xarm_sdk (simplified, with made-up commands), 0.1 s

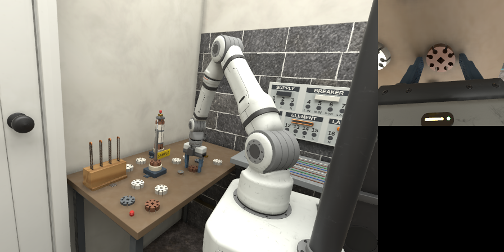R 413 -285 17, 0 1 -100, -99 13 0, 68. Base. Camera 42 585 450, 42 -88 -23, -89 -45 9
arm.set_servo_cartesian([413.1, -285.2, 16.8, 180.0, 0.4, -97.2])
arm.set_gripper_position(524)
base.move(0.0, 0.0, 0.0)

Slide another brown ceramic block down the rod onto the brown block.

arm.set_servo_cartesian([413.0, -285.1, 16.9, 179.7, 0.3, -97.2])
base.move(0.1, 0.0, 0.0)
